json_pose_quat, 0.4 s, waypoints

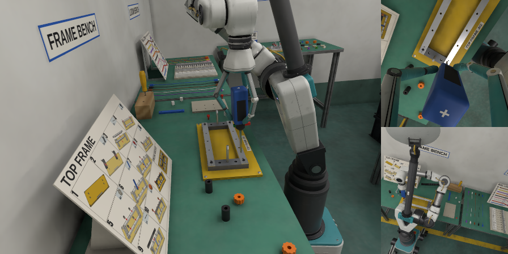R 287 137 170, 0 0 -100, -99 -12 0, 39, tips 0 -21 198, 24 14 199, -25 14 198. Base. Camera 344 847 510, 11 -88 -46, -99 -9 -7
{"arm": {"position": [0.287, 0.137, 0.170], "rotation": [0.001, -0.747, 0.665, -0.002], "gripper": 0.039, "thumb": [0.000, -0.021, 0.198], "index": [0.024, 0.014, 0.199], "middle": [-0.025, 0.014, 0.198]}, "base": [0.000, 0.000, 0.000]}

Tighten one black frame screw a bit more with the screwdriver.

{"arm": {"position": [0.276, 0.147, 0.163], "rotation": [0.000, -0.747, 0.665, -0.001], "gripper": 0.023, "thumb": [-0.001, -0.019, 0.197], "index": [-0.002, 0.008, 0.191], "middle": [0.004, 0.010, 0.190]}}
